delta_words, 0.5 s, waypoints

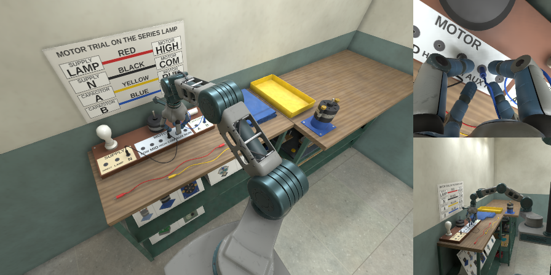R -148 680 677, -8 99 12, 94 3 33, 37, tips 0 -30 158, 26 0 158, 0 26 158, -26 0 158. Base. Camera 753, 0 74 67, 100 0 0

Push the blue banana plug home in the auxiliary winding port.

R right 7 up 68 away 5 tipaway 2 ccw 27 tipright 3 close 2t500503500i500500500m500501500r500500500 B500500500
